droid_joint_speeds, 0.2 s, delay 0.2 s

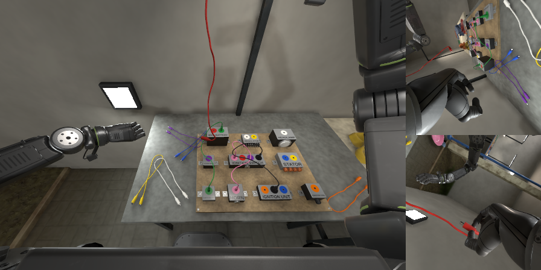R joints 94 33 -40 99 106 -64 -80, 486 -16 623, 76 58 -28, -61 79 0, 0, tips 16 30 90, 16 48 91, 5 37 53, -9 36 47, -18 35 42. L joints 25 85 -41 121 126 -18 -124, 491 260 220, 86 -13 -50, 15 99 0, 7, tips 14 -26 91, 15 -53 92, 5 -37 62, -8 -34 56, -18 -33 50. Torso joints 821. Base. Head 0 50. Camera 131 1 622, 64 0 -77, 0 -100 0

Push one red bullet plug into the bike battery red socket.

[0.00, 0.00, 0.00, 0.00, 0.00, 0.00, 0.00, 1.00, 0.000, 0.000, 0.000, 0.000, 0.000, 0.000, 0.000, 0.000, 0.000, 0.000, 0.000, 0.000, 0.000, 0.000, 0.000, 0.00, 0.00, 0.00, 0.00, 0.00, 0.00, 0.00, 0.91, 0.000, 0.000, 0.000, 0.000, 0.000, 0.000, 0.000, 0.000, 0.000, 0.000, 0.000, 0.000, 0.000, 0.000, 0.000, 0.000, 0.000, 0.000, 0.00, 0.00, 0.00]
